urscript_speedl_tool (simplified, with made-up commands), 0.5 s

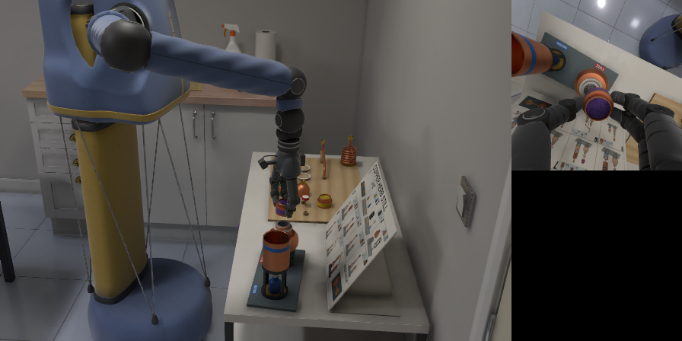R 98 798 1438, -1 100 2, -28 -2 96, 42, tips 0 -32 176, 15 32 178, -15 32 178. Base. Camera 994, 1 43 90, 100 -2 0

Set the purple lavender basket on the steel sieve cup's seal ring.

speedl(in_tool([0.017, -0.024, 0.035, 0.00, 0.00, 0.00]), a=5)
rq_move(209)
set_thumb([0.000, 0.000, 0.000])
set_index([0.000, 0.000, 0.000])
set_middle([0.000, 0.000, 0.000])
set_base([0.000, 0.000, 0.000])
